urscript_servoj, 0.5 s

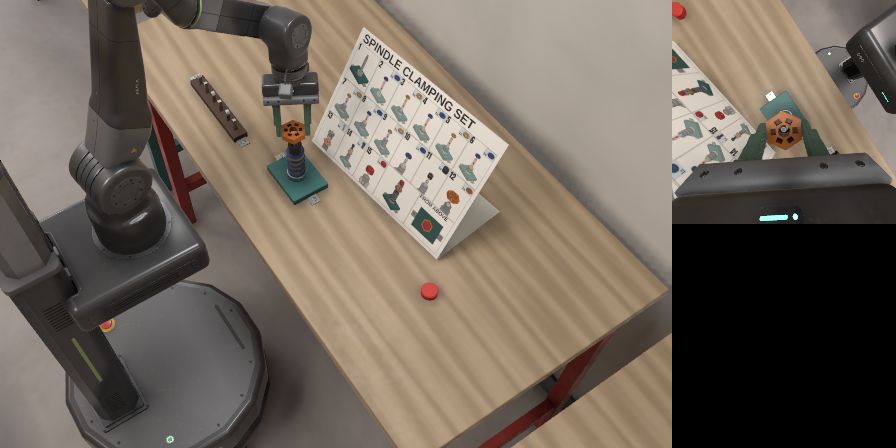R joints -8 24 104 -13 62 -44, 430 -59 1026, -13 -22 -97, -86 51 0, 47. Torso joints 499. Base. Camera -72 -977 2249, 30 46 -83, 83 -55 0
servoj([-0.1373, 0.4247, 1.8107, -0.2325, 1.0828, -0.7760])
rq_move(145)
set_torso([0.499])
set_base([0.000, 0.000, 0.0000])

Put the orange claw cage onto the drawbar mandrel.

servoj([-0.1400, 0.4519, 1.8175, -0.2365, 1.0502, -0.7645])
rq_move(168)
